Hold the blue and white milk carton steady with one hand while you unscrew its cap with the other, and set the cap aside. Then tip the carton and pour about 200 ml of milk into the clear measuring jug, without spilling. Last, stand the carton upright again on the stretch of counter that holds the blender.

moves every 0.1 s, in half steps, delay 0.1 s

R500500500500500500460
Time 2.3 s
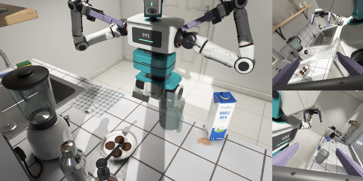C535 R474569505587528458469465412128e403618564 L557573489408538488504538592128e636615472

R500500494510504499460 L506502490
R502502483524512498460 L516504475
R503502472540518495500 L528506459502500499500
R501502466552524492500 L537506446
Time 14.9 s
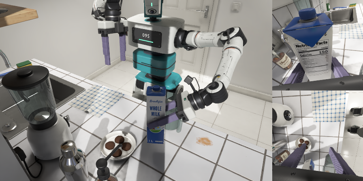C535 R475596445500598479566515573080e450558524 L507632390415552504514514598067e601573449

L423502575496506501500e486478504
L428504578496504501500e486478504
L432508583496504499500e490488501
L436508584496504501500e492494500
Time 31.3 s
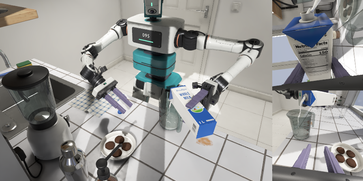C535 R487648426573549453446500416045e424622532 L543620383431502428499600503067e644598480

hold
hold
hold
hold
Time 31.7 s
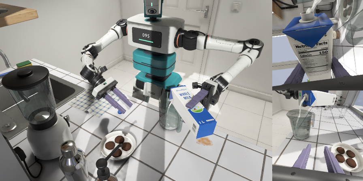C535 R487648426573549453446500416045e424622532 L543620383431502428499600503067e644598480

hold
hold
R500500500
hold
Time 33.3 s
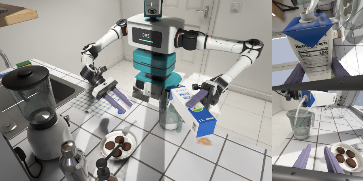C535 R487648426573549453446500416045e424622531 L543619383430499428500600498067e644598480

hold
hold
hold
hold
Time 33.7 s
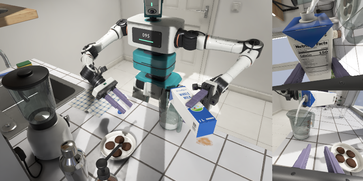C535 R487648426573549453446500416045e424622531 L543619383430498428500600498067e644598480

hold
hold
hold
L500502500513500503500
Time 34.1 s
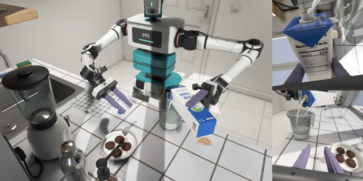C535 R487648426573549453446500416045e424622531 L543619383430499428500600498067e644598480

L501506502527498507500
L499508504532500510500
L499508504534500509500
L499506504534500509500
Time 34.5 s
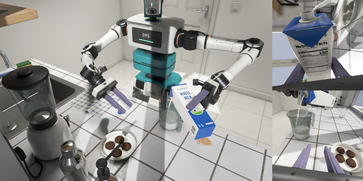C535 R487648426573549453446500416045e424622531 L543621383430509429495598518066e644597481

L496508509532500510500
L498504509532500510500
L497502511534500511500
L494498510532500512500
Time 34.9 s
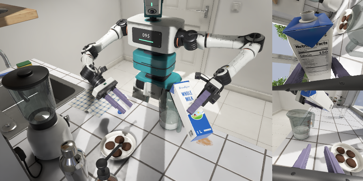C535 R487648426573549453446500416045e424622531 L543624385429522432489591541066e644591481

L492498510532500512500
L494498508534500511500
L493502504536500511500
L489508497539500512500
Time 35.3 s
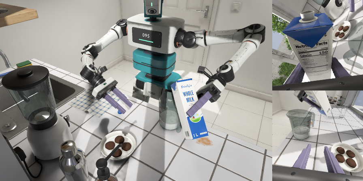C535 R487648426573549452446500416045e424622531 L542625387427535442481572567066e640579480

L487516489541500512500
L484524480541498514500
L482530472541498514500
L483532467541500514500
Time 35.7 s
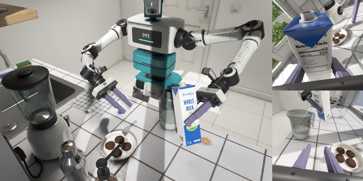C535 R487648426573549452446500416045e424622531 L540630385424544453476548585066e633573473

L483532467539500512500
L482536465539498512500
L480542466539498512500
L485544475527498509500
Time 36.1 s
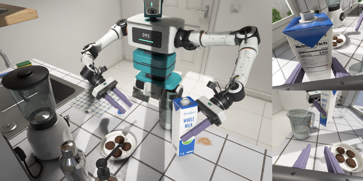C535 R487648426573549452446500416045e424622531 L535640376418550471473511596066e622576460

L492540488514498505500
L497528497504500501500
L500518500
L500508500
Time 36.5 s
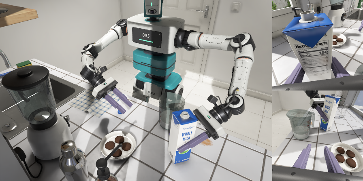C535 R487648426573549452446500416045e424622531 L534648374417550476472500596066e615581453

R501500502
hold
hold
hold
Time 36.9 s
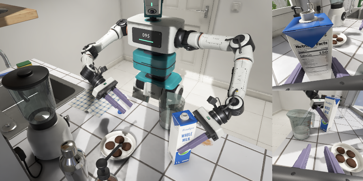C535 R487648426573549453446500416045e424622532 L534650374417550476472500596066e614582453

hold
hold
hold
hold
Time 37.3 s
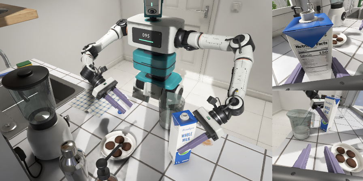C535 R487648426573549453446500416045e424622532 L534650374417550476472500596066e614582453

Re494486502
Re490474501
Re488468501
Re489468499
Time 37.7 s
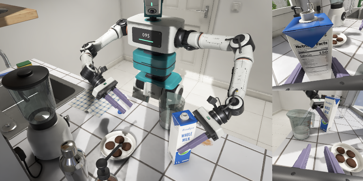C535 R487648426573549452446500416045e423619532 L534650374417550476472500596066e614581452

R509500502499498496540e496482499
R531506506495496491540
R556512509492492486540
R577518514491488482540
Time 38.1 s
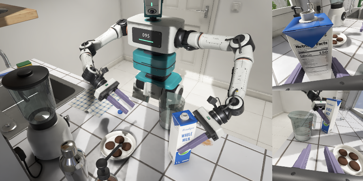C535 R492649427576544453447501415045e422617531 L534650374417550476472500596066e614582453

R585520516488488478540
R587520515487488477540
R587520514488488478540
R586520510488488480521
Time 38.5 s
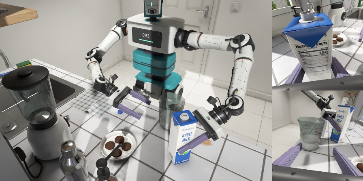C535 R511654429587527458456501410117e430630530 L534650374417550476472500596066e614582453

R582518503491490484500
R576516491495494491500
R570512483499498496500
R566512478499500498500
